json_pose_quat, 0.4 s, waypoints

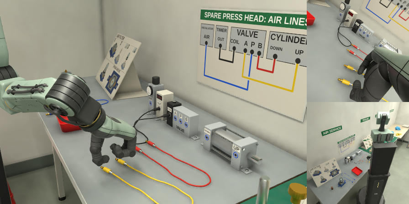R 451 -18 45, -9 6 -99, 53 85 1, 9, tips 22 36 128, 24 77 130, 8 53 89, -13 49 80. Base. Camera 741 -623 455, -26 90 -34, 96 28 0
{"arm": {"position": [0.451, -0.018, 0.045], "rotation": [0.051, -0.278, -0.959, -0.018], "gripper": 0.009, "thumb": [0.022, 0.036, 0.128], "index": [0.024, 0.077, 0.130], "middle": [0.008, 0.053, 0.089], "ring": [-0.013, 0.049, 0.080]}, "base": [0.000, 0.000, 0.000]}

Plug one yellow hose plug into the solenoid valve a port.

{"arm": {"position": [0.450, -0.026, 0.041], "rotation": [0.055, -0.253, -0.966, -0.015], "gripper": 0.010, "index": [0.024, 0.077, 0.131]}}
